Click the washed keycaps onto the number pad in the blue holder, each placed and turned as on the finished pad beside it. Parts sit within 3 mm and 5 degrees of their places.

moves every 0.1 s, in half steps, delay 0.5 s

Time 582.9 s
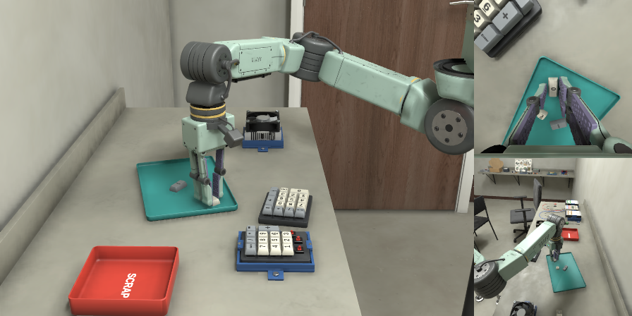C523 R485619493500600500423500436022e538572565

hold
hold
hold
hold
R500482500
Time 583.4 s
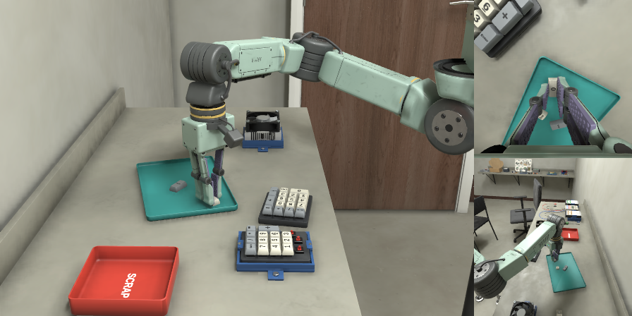C523 R485619493500600500423500436014e538572565

R503462494500502502500
R518450479498508510500
R536450460496514522500
R554462441487522536500
R566476427477526547500
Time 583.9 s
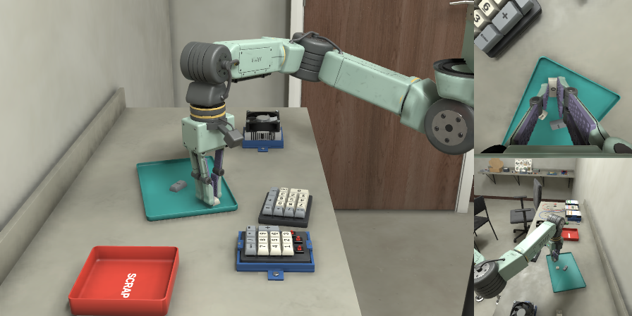C523 R485617493500600500423500436014e538571565

R574488420469530547500
R572494418465532536500
R568500415465534512500
R565502414472532489500
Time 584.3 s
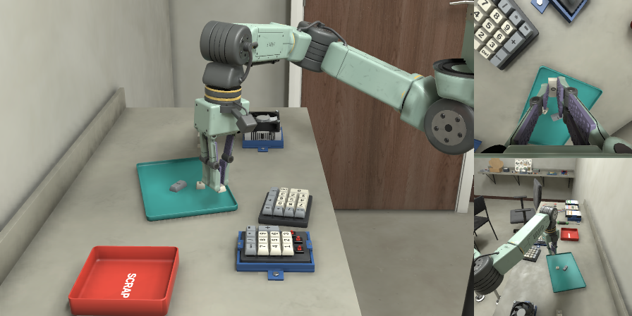C523 R491608485484599497419485444014e541565566

R561504413488532465500
R556504415501534449500e425496389
R549508423514532448500e421516376
R540514436521526451500e438512381
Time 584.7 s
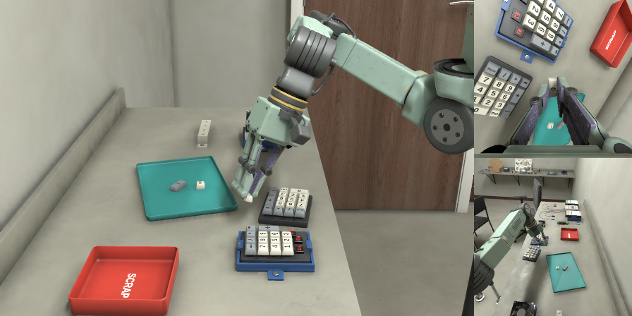C523 R506606468457589484416454471014e544560567

R526516456519518465500
R518516471512514480500
R508512487
R500504498500502498500
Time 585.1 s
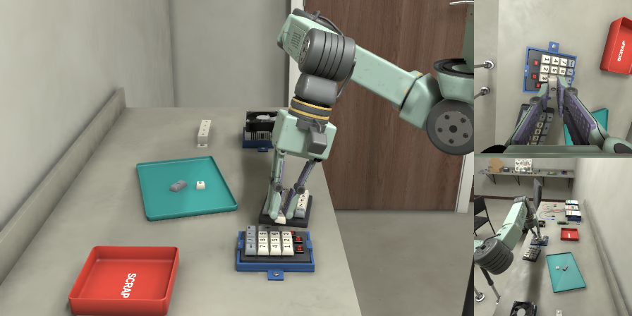C523 R517607450483598490402482494014e530559546

hold
hold
R500500500
hold
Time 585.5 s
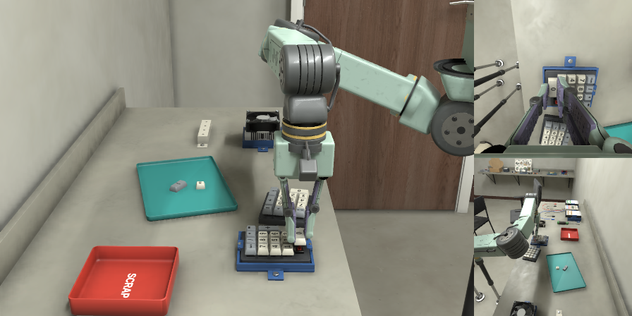C523 R522610443500600500400500504014e524559533

hold
R500508498
R500514498
R500514498
R500508500500500500510
R500504500500500500504
hold
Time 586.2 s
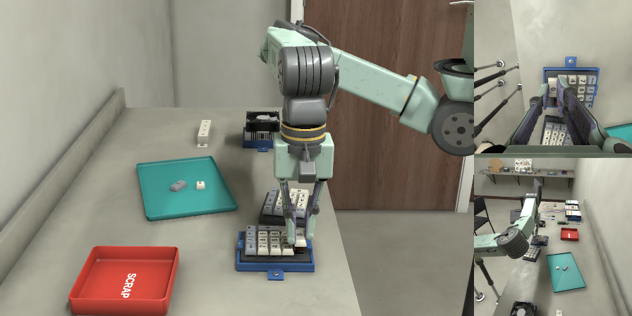C523 R521610443500600500400500504014e524560533

hold
hold
hold
R500500500500500500482
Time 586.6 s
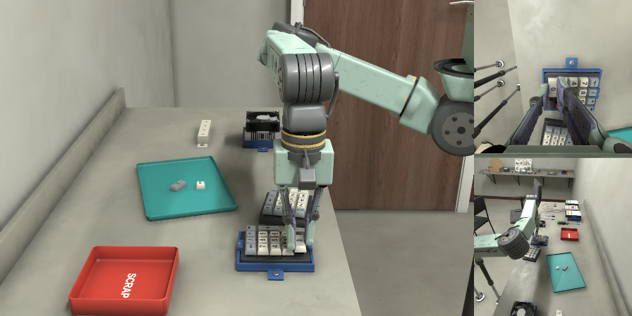C523 R521613443500600500400500504015e524561533

hold
hold
hold
hold
hold
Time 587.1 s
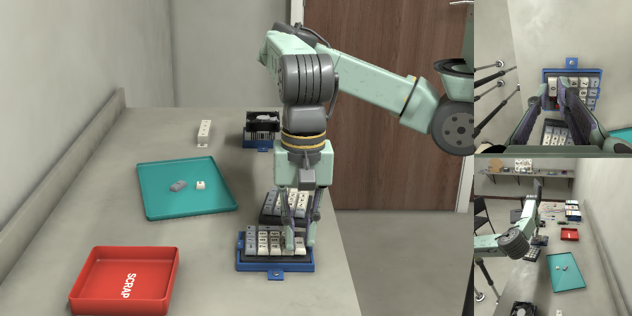C523 R521613443500600500400500504015e524561533

R500506500
R500514500
R502518500
R500524500
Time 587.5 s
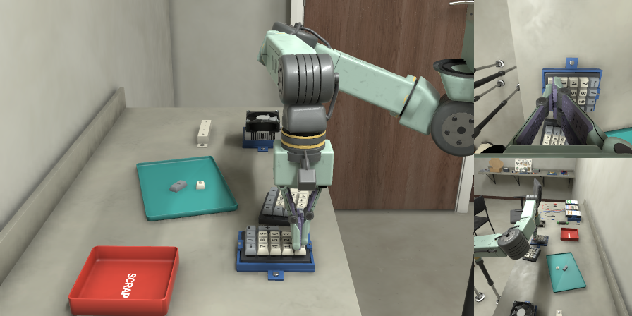C523 R521613443500600500400500504000e524561533

R500528500
hold
R500526500
hold
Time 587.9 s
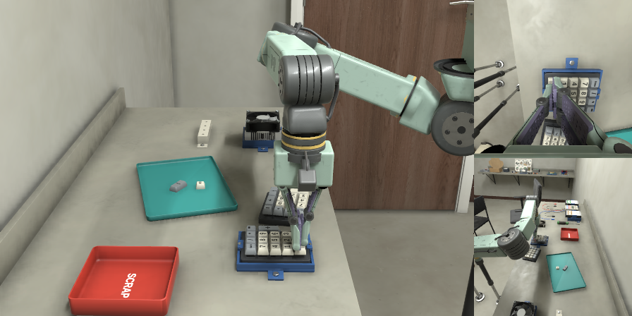C523 R521613443500600500400500504000e524561533

hold
R500500502
R494476509500502500516
R480462533495512507500
R465464561487524518500
R450480582478538531500
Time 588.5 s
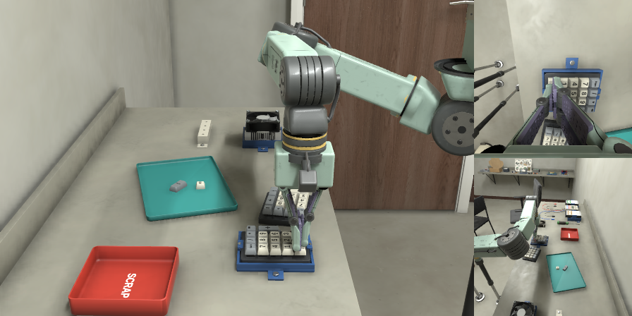C523 R521613443499600500400499504000e524561533

R446490594472546542500e573504635
R444494597469554545500e581516633
R444496595470558539500
R442498595475560524500
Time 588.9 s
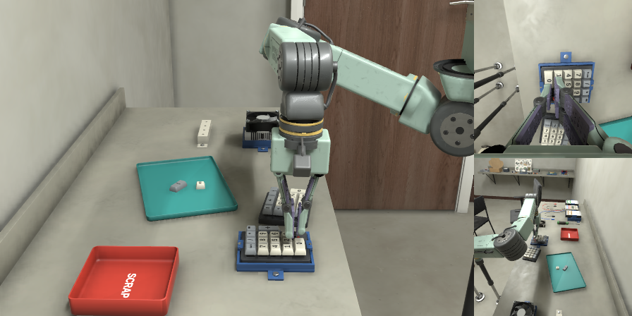C523 R518608450493600496401494513012e528558542

R438500594480560509500
R439500590484558497500
R437502590486560487500
R432506593489562470500
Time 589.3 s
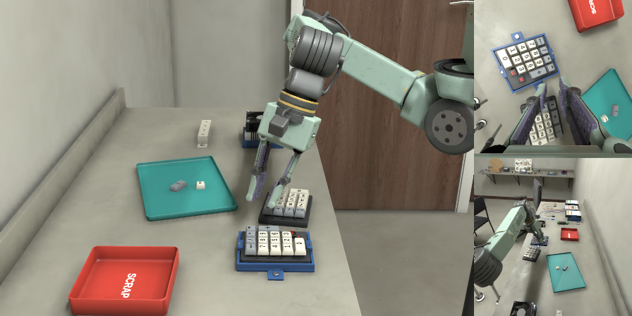C523 R506606470460590485419473552022e545561568

R431512589492558454500
R437522578496554444500
R453532556498544445500
R472536533499532459500
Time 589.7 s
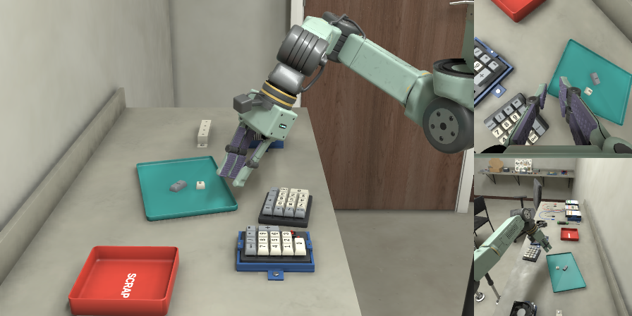C523 R493606490454589493451481585022e555564578

R485532516500522476500
R495518505502512490500
hold
R500502498
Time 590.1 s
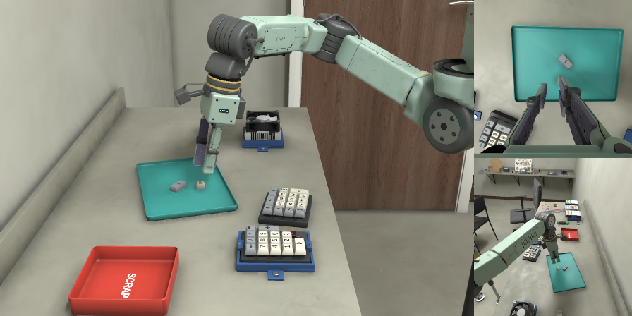C523 R481610507489599499484499599022e548564573

hold
hold
hold
hold
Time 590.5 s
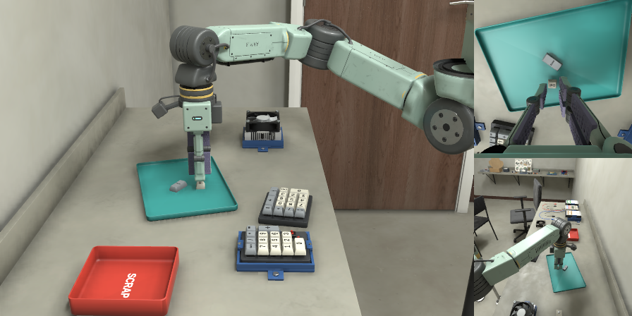C523 R479615509500600500494500600022e545566570

R500510500
R500520498
R500520498
R498512500
hold
R500502500
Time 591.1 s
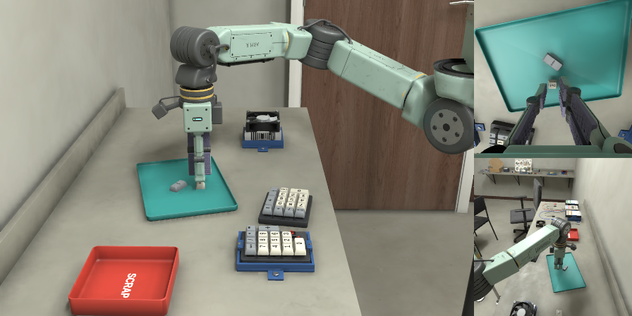C523 R479615509500600500494500600022e545566570

R500502500500500500488
hold
R500500500
hold
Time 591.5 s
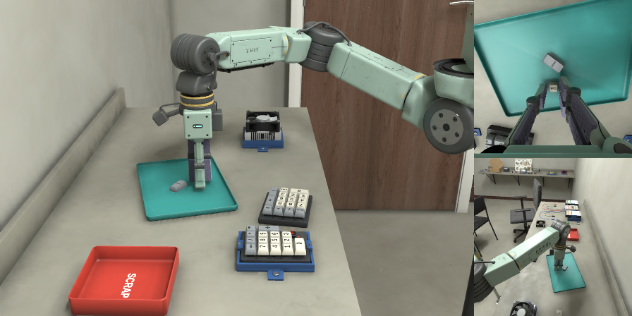C523 R479618509500600500494500600022e544567570

hold
hold
hold
hold
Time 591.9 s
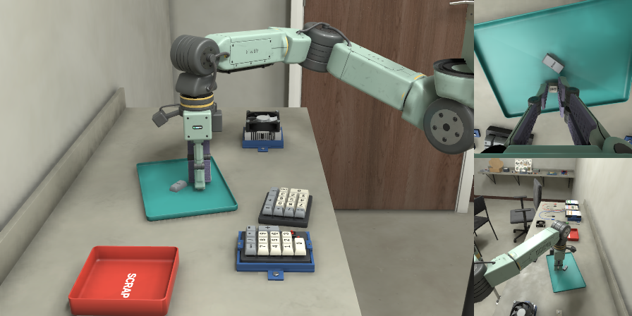C523 R479619509500600500494500600015e544568570

R500482500e498500498
R502464498500498500500
R510456488500484510500
R523458476502466523500
R535464462505448542500
R548472450508434554500
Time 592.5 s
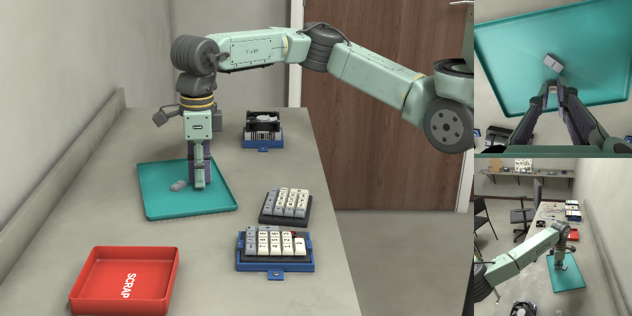C523 R479618509500600500494500600014e544567570

R552482447513426553500
R551490444520420546500
R547498444525418531500
R545500443530420516500
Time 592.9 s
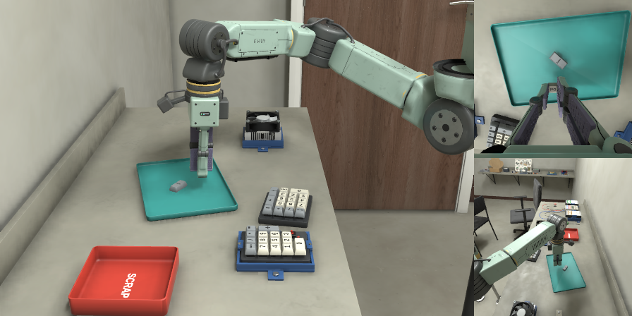C523 R482609505488599500477497597014e549564573

R543500443533420508500
R545502443533420506500
R545502443533420506500
R543500443533420508500e469498472
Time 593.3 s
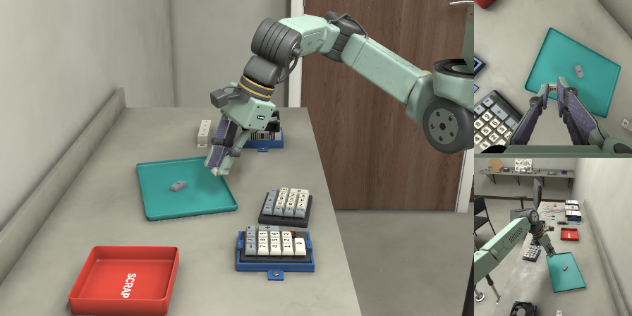C523 R493606493453588495435469569014e557564579

R543500443533420508500
R545500443533418508500
R543500445531420506500
R541502442532418502500
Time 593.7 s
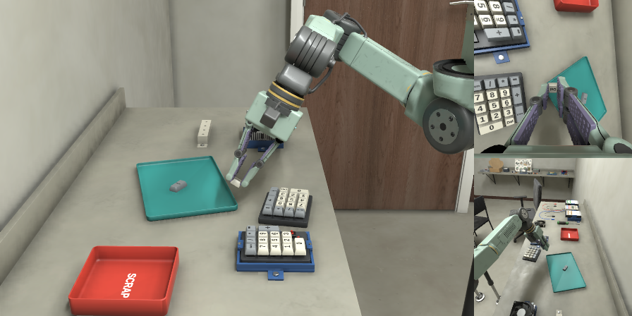C523 R502606481452587488412454512014e552562575

R537504442537418486500
R537506442542416473500
R532510445539426462500e431506398
R524512456535438462500
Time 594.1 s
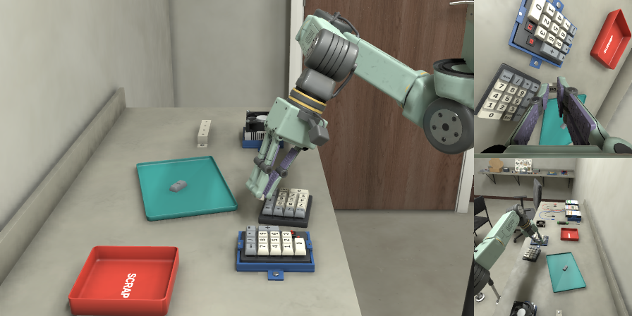C523 R511606469456588482427454450014e545560568

R516516468526452470500
R510516481515468484500
R505510493505484493500
R500502498500494498500
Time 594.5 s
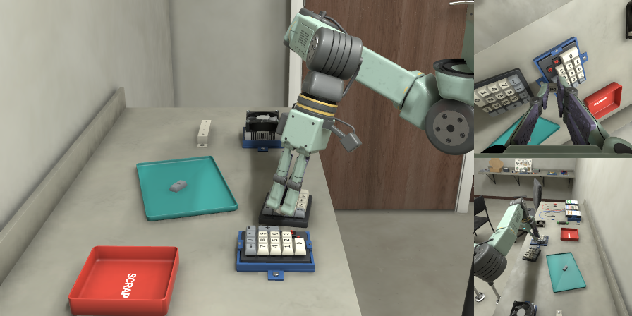C523 R519607456479597487467480408014e532559551

hold
hold
hold
R500508500
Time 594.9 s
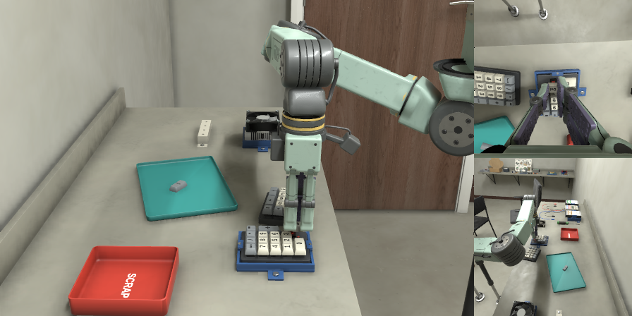C523 R522610450500600500495500400014e526562539

R502514500
R502514500
R500510500500500500510
R500504500500500500504
hold
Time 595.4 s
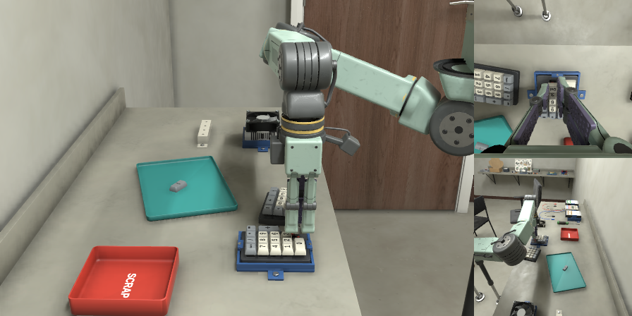C523 R522610450500600500497500400014e526562539

hold
hold
hold
hold
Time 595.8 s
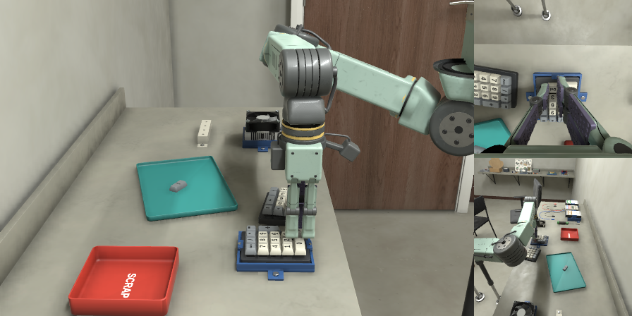C523 R522613450500600500496500400017e525563540

R500500500500500500481
hold
hold
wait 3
R500506500
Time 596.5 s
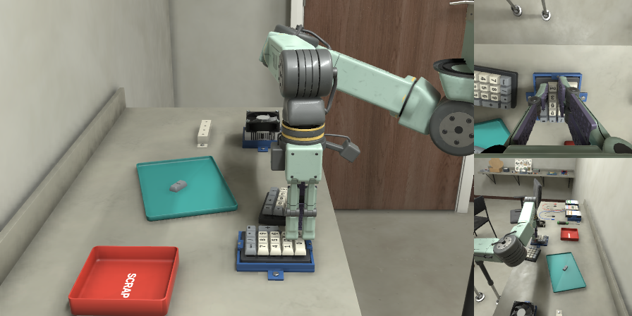C523 R522613450500600500496500400015e525563540

R500514500
R500518500
R500524500
R500528502
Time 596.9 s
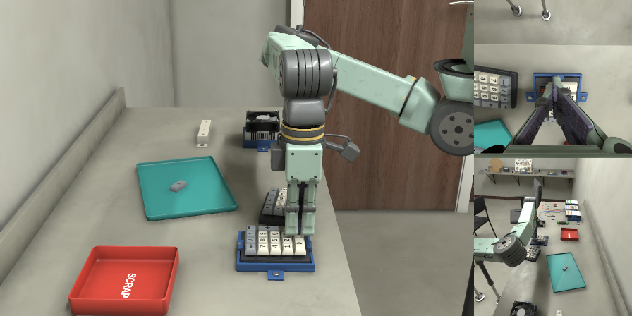C523 R522613450500600500496500400000e525563540

hold
hold
R498500502
R493476507500504498516
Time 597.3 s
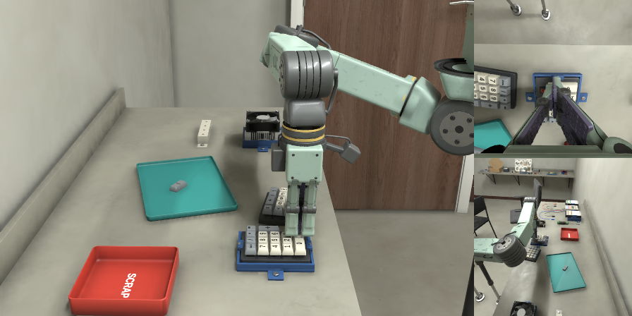C523 R522613450499600500496500400000e525564540

R474462530495518507500
R455462555489534518500
R438478572478552531500
R428490582470566541500
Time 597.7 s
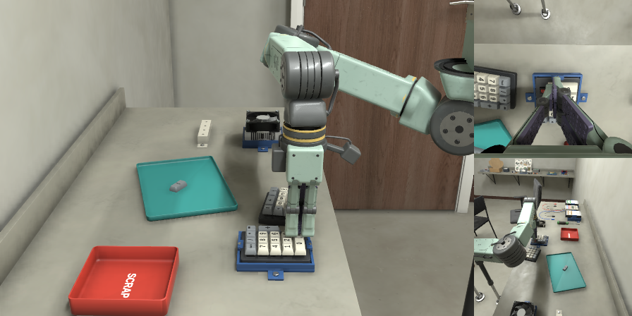C523 R522613450500600500497500400000e525564540

R427494586465578545500
R428496582463582538500
R424498582463584524500
R422500583466584508500
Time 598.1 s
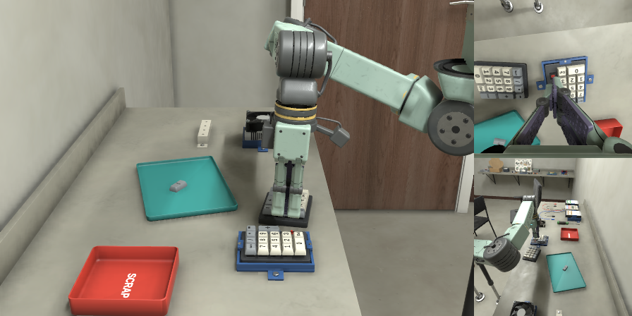C523 R513607460486599493474489404000e533561553

R420500583468584496500e522518524
R420502579472582487500e506516511
R414506582475584469500
R417510578480582452500
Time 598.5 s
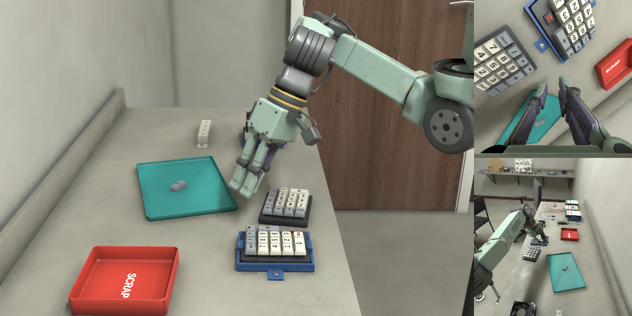C523 R498606478454588487434456439022e549563573

R427522564488574443500
R442532548494562444500
R464536528497546459500
R484532511498530475500
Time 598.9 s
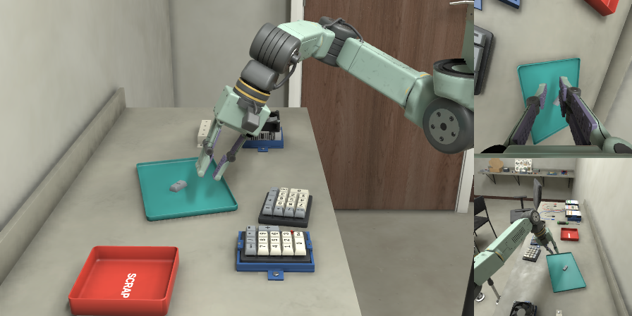C523 R481606497458591496409458500022e551566576

R495520503500516488500
hold
hold
R500498498
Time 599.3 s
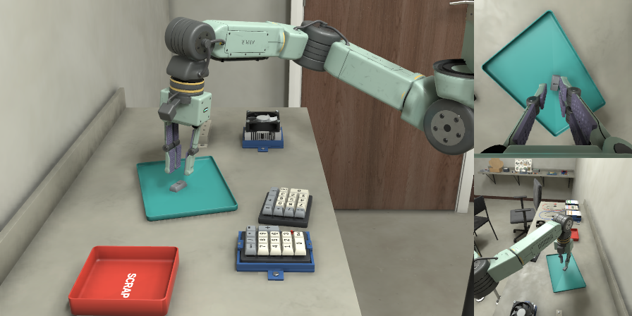C523 R468612508495600500411496546022e540567565

hold
hold
hold
R500510498
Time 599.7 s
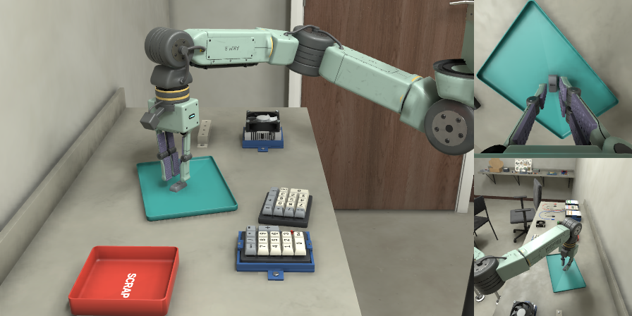C523 R468615509501600500415500552022e538568563

R500520498
R498520500
R498514502
R500506500
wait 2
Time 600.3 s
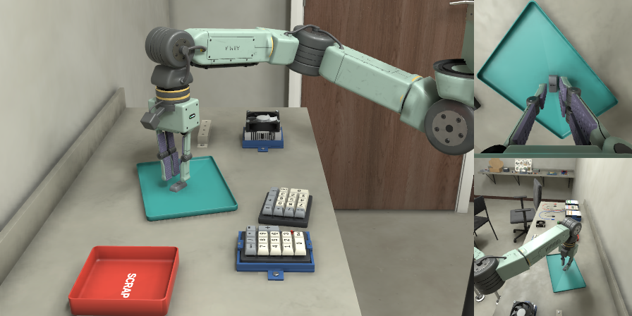C523 R468616508500600500415500552022e538569563

R500500500500500500488
hold
hold
hold
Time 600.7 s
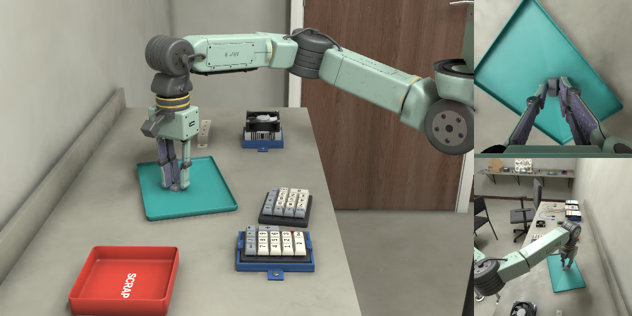C523 R468619508500600500415500552022e538570564

hold
hold
hold
hold
R502480498
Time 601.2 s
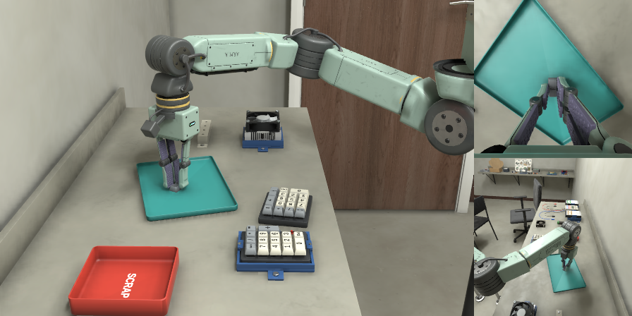C523 R468619508500600500415500552014e538570564

R507458493500502502500
R527444474498510512500
R551450454496520524500
R575464434491532539500e551476546
R592480421482540552500
R595492416471544548500
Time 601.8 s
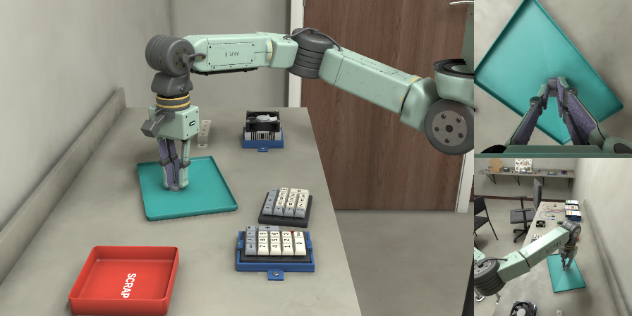C523 R468616508500600500415500552014e538567563

R597498414463546538500
R593500413461548513500
R590502411465548490500e469492468
R584502408476550463500e425508431
